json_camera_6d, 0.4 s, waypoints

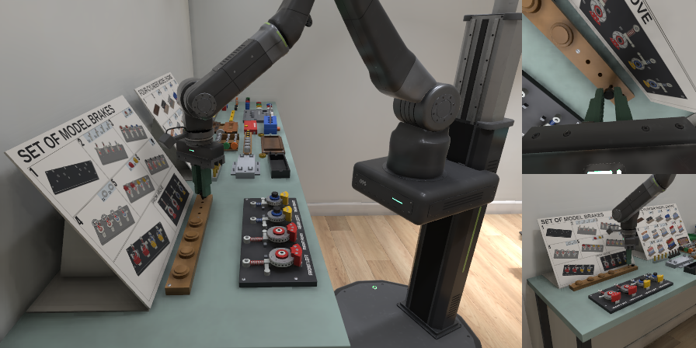R -141 38 832, 0 92 38, -82 -22 52, 15. Base. Camera 405, 0 -92 -38
{"arm": {"position": [-0.141, 0.038, 0.832], "rotation": [-0.566, 0.317, -0.761, -0.824, -0.218, 0.523], "gripper": 0.015}, "base": [0.000, 0.000, 0.000]}

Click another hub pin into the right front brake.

{"arm": {"position": [-0.030, 0.051, 0.726], "rotation": [-0.877, 0.185, -0.444, -0.481, -0.338, 0.809], "gripper": 0.000}, "base": [0.000, 0.000, 0.000]}
